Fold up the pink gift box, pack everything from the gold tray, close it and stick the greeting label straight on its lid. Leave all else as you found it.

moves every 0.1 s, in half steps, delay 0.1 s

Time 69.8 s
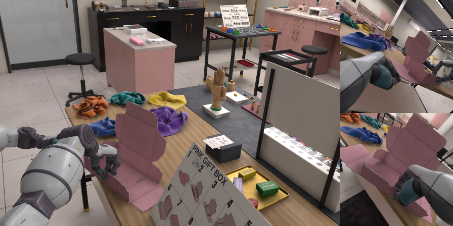C526 R443685496500600501563499578000t522552651i529570653m506568653e408641361 L398701546566537435426516435000t517437649i529439653m504435654e249655514

L510464498517504506500
L514466498519504507500i501513494
L520466501514502507500t507487494i500511494m502508496
L530466504505500507500t506499499i500503498m502502498
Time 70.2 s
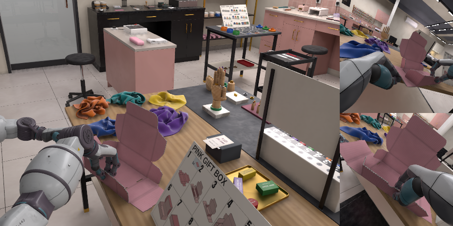C526 R443686495500600501563499578000t522552651i529569653m505567653e408641361 L400693546562548438424520439000t517437649i530440653m504435654e243651523

L538466506498498508500t504508502i500498500m501500499
L538472510495496509500t504518504i500490501m501495500
L533478510495496509500t504515505i500493502m500498501
L532478512495498509500t504518505i500490502m500494501
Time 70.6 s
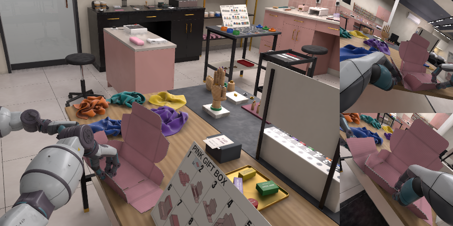C526 R443686496501600501563499578000t523551651i529569653m505566653e408641361 L407687547560551439424515437000t517438648i530438652m505434653e245651531

L536474514496498507500t504517506m500496502
L539468515496496507500t504520505i500487502m500492501
L549466523495496509500t504518506i500491503m500495501
L566470542495496509500t504521506i500488503m500492501e580534511
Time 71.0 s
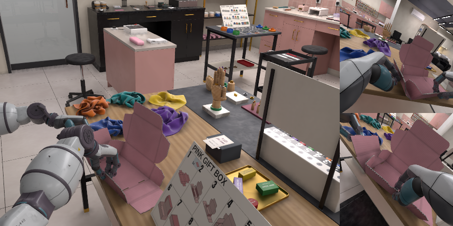C526 R443686496501600501563499578000t523551651i529570653m505566652e408642361 L414681550559552438424508435000t517440648i530437651m504430654e253656530

L577476552495496509500t504511503i499494502m501499500e590532525
R503516499496500503500 L567482545497498510500t501507501i499492501m501496501e580524524
L554482531498498508500t500502500i499495501m501499500e564516519
R501516498497500501500 L546486525t500505500i500492501m501496500
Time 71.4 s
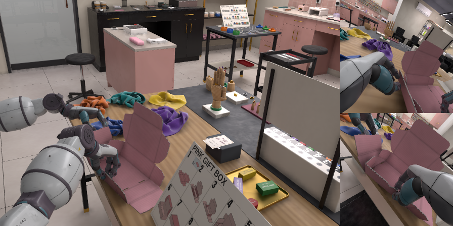C526 R443686496500600501563499578000t523551651i529570653m505566652e408642361 L428676560556554437425501433013t521459653i529425654m505425655e270662535

L538488522t500501500i500496501m500499500
L527492514t500504500i501493500m500495500
L517496506t501507500m500493500
L508498502t501512499i500493499m500490500
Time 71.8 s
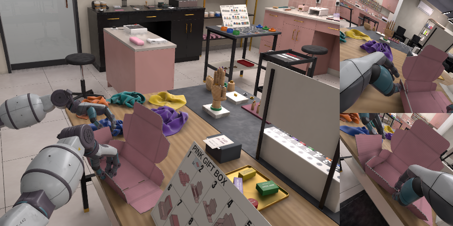C526 R443686496501600501563499578000t523551651i529570653m505566652e408642361 L435674564556554437426500433022t520463653i530418655m506422654e279663539

Lt501515499i500492499m500489500
Lt502518499i500490500m500489500
Lt502519499i500489500m500489500
L502502501t502519499i500489500m500489500
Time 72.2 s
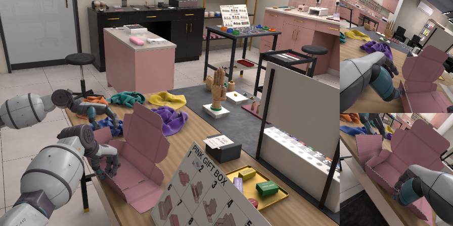C526 R443686496501600501563499578000t523551651i529570653m505566652e408642361 L436673564556554438426500433051t521479652i530408654m506408654e280664539

Lt502519499i500489500m500489500
L504502502t502517499i500489500m500489500
Lt502516499i500489500m500489500
Li500491500m500490500
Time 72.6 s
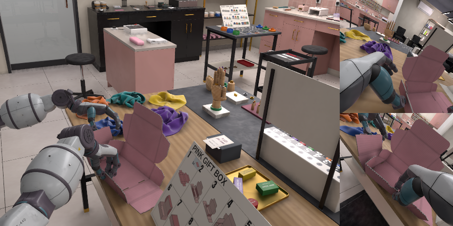C526 R443686496501600501563499578000t523551651i529570653m505566652e408642361 L436674564556554438426500433086t522501651i530395655m506395655e280664539

L503500499t501505500i500494500m500494500
Lt500500501
Lt500498501
Lt500496501
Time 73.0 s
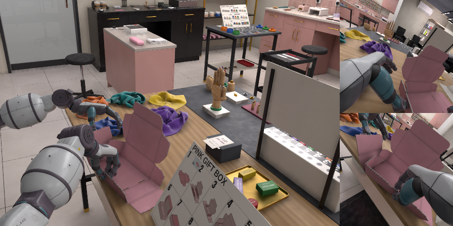C526 R443686496501600501563499578000t523551651i529570653m505566652e408642361 L436673564556554438426500433100t522508651i530387655m505387655e280664539

Li500497500m500497500
L506500501500502500500t501500501i500494500m500494500
L511496501500504500500t501505501i500491500m500491500
L513496502499508502500t501507500i500490500m500489500
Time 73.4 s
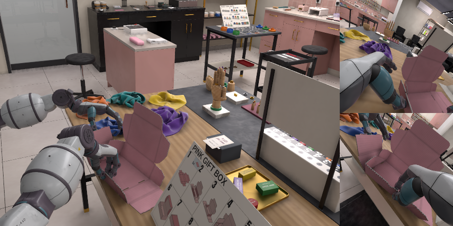C526 R443686496501600501563499578000t523551651i529570653m505566652e408642361 L436673564556554437425500434102t521506652i530383655m505383655e280663540

L513498505499508502500t502509498i500490499m500489500
L512500506500508500500t502511497i500491498m500490499
L513500505500508500500t502506499i499500500m500499500
L519500494500518500500t502501499i499500500m501500500
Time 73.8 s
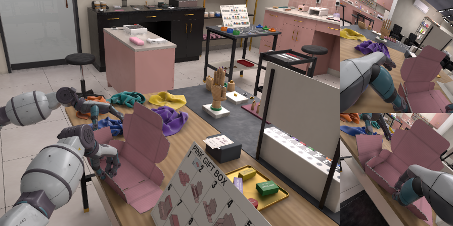C526 R443686496501600501563499578000t523551651i529570653m505566652e408642361 L439673565551554434421500439119t522517651i530370653m505370654e283662545

L525498481500534500500t501501500i500498499m500498499
L527494478500536500500t501504499i501494498m500494498
L523492476499528502500t500503499i501496498m500498499
L516492472t500495502i500502501m500502501
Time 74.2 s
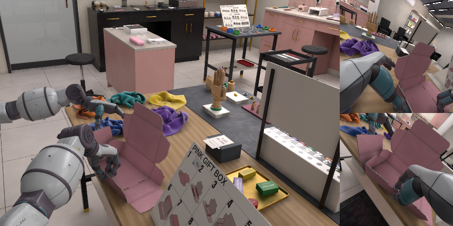C526 R443686496501600501563499578000t523551651i529569653m505566652e408642361 L443672560536554424409500458119t522520650i530368652m506367653e290659557

L509488473500500500500t500487504i500506502
L505490473500488500500t500478506i499512504m500506501
L503490477500480500500t500477505i500513503m500506500
L503490477500476500500t501479504i500512503m500507501
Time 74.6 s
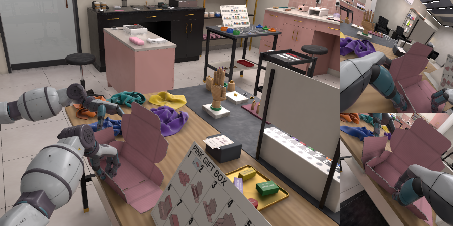C526 R443686496501600501563499578000t523551651i529570653m505566652e408642361 L444669555537555425410500456112t521506654i530376655m506372654e292660557

L501492476500474500500t501482502i500512502m500509501e484524425
L501496480500480500500t501486501i500510501m500508501e489520434
L503500490500490500500t501489500m500507500e495510466
Lt501491499i500506499m500505499
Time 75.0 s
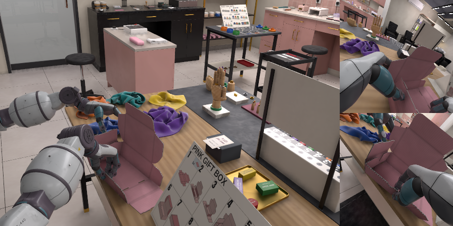C526 R443686496501600501563499578000t523551651i529570653m505566652e408642361 L445668550548554431418500443079t521486657i530391658m506382655e289664544

L502502501500498500500t501491498i500505499m500505499
Lt501491498i500506499m500505500
Lt500528497i500486498m500495500
L502502501t500536496i500483498
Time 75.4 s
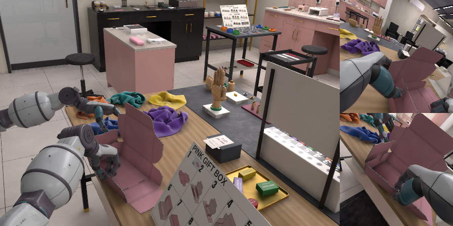C526 R443686496501600501563499578000t523551651i529570653m505566652e408642361 L445668551549554432419500442063t522476655i530397657m506388655e289664543

Lt500538495
Lt500522494i500495499
Lm500499500
Lt501503499i500501500
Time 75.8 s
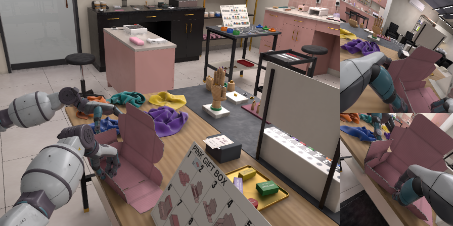C526 R443686496501600501563499578000t523551651i529570653m505566652e408642361 L445668551549554432419500442116t521517650i530380655m506381654e289664543

Lt501497501
Lt501494502
Lt501491502
Lt501490502
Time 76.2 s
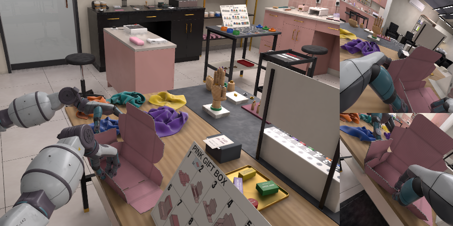C526 R443686496501600501563499578000t523551651i529570653m505566652e408642361 L445668551549554432419500442114t521515650i530381655m506381654e289664543

Lt501490502
Lt501492502
Lt500493502
Lt500492501m500501500
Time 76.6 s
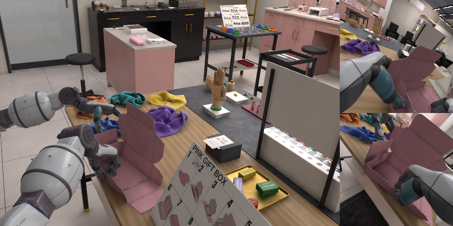C526 R443686496501600501563499578000t523551651i529570653m505566652e408642361 L445668551549554432419500442104t522505652i530381655m506381654e289664543

L501502498t500492501i500504500m500504500
L499502493500498500500t500491500i500507500m500508500
R505514503 L496502489500496500500t500490500i500510500m500510500
R512514508 L492502489500496500500t500488500i500511500m500511500
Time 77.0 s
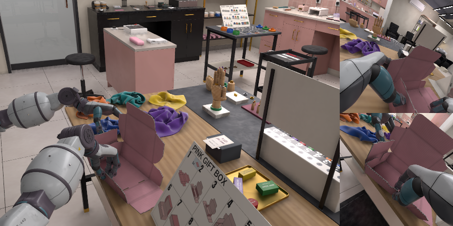C526 R443686496501600501563499578000t523551651i529569653m505566652e408642361 L444668550549554432419500441090t522497653i530386655m506386654e288664542

R512514508 L491502491500496500500t500488500i500497500m500511500
R507516504 L491500491500496500500t500489500m500511500
L492500489500496500500t500494500i500506500m500502500
L492500489500496500500t502482498i500521499m500504499
